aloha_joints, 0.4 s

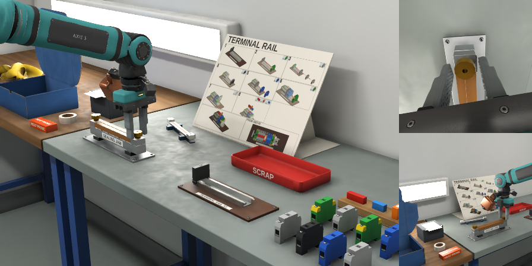R joints 24 -6 115 0 71 -90, 532 -214 73, 0 0 -100, -91 41 0, 36. Camera -1008 -910 635, 90 30 -32, 31 -95 -3
[0.428, -0.106, 2.011, 0.002, 1.233, -1.576, 0.33]

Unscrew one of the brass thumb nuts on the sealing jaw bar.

[0.429, -0.104, 2.011, 0.004, 1.236, -0.487, 0.33]
